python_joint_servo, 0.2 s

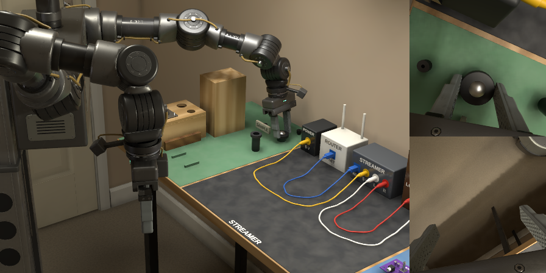R joints 18 129 -28 112 -70 32 101, 259 -627 1072, 0 0 -100, 0 100 0, 110. L joints 91 1 -127 32 -56 34 -100, 728 164 832, 12 -15 -98, -80 -60 0, 44. Torso joints 685. Camera 227 -1757 1782, 12 89 -44, 99 -13 0
right.servo_j([0.322, 2.257, -0.492, 1.949, -1.227, 0.563, 1.770])
right.gripper.move(0.110)
left.servo_j([1.583, 0.024, -2.225, 0.551, -0.972, 0.595, -1.743])
left.gripper.move(0.044)
torso.move(0.685)

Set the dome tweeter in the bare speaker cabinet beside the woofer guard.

left.servo_j([1.590, 0.027, -2.221, 0.559, -0.978, 0.593, -1.743])
left.gripper.move(0.041)
